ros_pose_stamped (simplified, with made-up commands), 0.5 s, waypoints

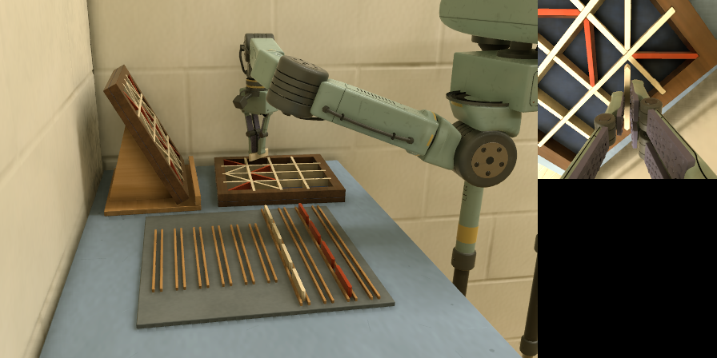R 495 -477 887, 1 0 -100, 52 -85 1, 5. Base. Camera 956 851 1281, -33 -89 -32, -94 34 0
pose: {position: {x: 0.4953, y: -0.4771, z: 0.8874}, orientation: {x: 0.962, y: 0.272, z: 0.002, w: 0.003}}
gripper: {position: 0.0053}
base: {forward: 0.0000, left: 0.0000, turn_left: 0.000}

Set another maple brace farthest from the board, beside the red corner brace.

pose: {position: {x: 0.4972, y: -0.4761, z: 0.8836}, orientation: {x: 0.962, y: 0.272, z: 0.002, w: 0.004}}
gripper: {position: 0.0000}
base: {forward: -0.0002, left: 0.0000, turn_left: 0.000}
